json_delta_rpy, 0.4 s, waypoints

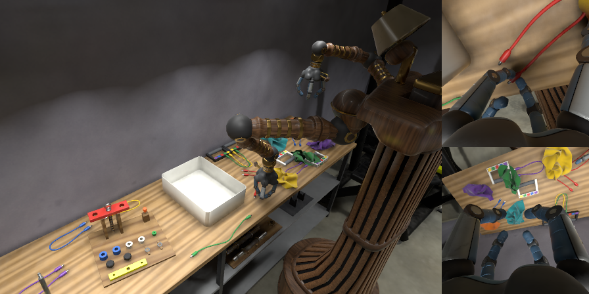R 561 -130 484, 5 -6 -100, 79 61 1, 60, tips 0 -40 179, 40 0 179, 0 39 179, -39 0 179. L 376 338 37, 0 0 -100, 60 -80 0, 163, tips 0 149 154, 13 0 180, 0 -34 132, -15 0 181. Base. Camera -479 1331 1170, 66 -52 -54, -59 -81 5

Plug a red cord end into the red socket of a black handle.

{"right": {"position": {"x": -0.1, "y": 0.0, "z": -0.1}, "rotation": {"roll": 0.1, "pitch": 0.0, "yaw": 0.0}, "thumb": {"thumb_x": 0.0, "thumb_y": -0.5, "thumb_z": -0.4}, "index": {"index_x": -0.1, "index_y": 0.0, "index_z": 0.1}, "middle": {"middle_x": -0.2, "middle_y": -0.3, "middle_z": -0.8}, "ring": {"ring_x": -0.3, "ring_y": -0.1, "ring_z": 0.1}}, "left": {"position": {"x": 0.2, "y": 0.4, "z": 23.3}, "rotation": {"roll": 0.0, "pitch": 0.0, "yaw": 0.5}, "thumb": {"thumb_x": 0.0, "thumb_y": 0.1, "thumb_z": -0.1}, "index": {"index_x": -15.0, "index_y": -0.3, "index_z": -8.6}, "middle": {"middle_x": 0.0, "middle_y": -0.1, "middle_z": -0.1}, "ring": {"ring_x": 16.9, "ring_y": 0.3, "ring_z": -9.0}}}
